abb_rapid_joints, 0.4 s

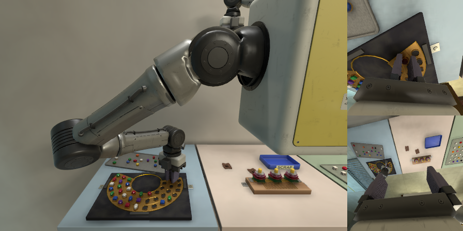R joints 124 4 -99 67 124 -97 63, 525 45 569, 0 0 -100, 0 -100 0, 94. L joints 4 60 -42 127 44 -83 15, 291 308 38, 0 0 -100, -60 -80 0, 17. Torso joints 420. Camera -340 317 456, 97 -2 -25, -2 -100 1
T_ROB_R: MoveAbsJ [123.9,3.6,-99.2,66.8,123.7,-97.4,62.6], vmax, fine, tool0;
T_ROB_R: g_MoveTo 94.0;
T_ROB_L: MoveAbsJ [3.7,59.8,-41.7,126.6,43.7,-82.8,15.5], vmax, fine, tool0;
T_ROB_L: g_MoveTo 17.0;
Set_torso [419.8];

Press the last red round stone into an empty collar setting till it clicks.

T_ROB_L: MoveAbsJ [4.0,60.4,-41.3,127.7,44.4,-83.5,15.9], vmax, fine, tool0;
T_ROB_L: g_MoveTo 0.0;
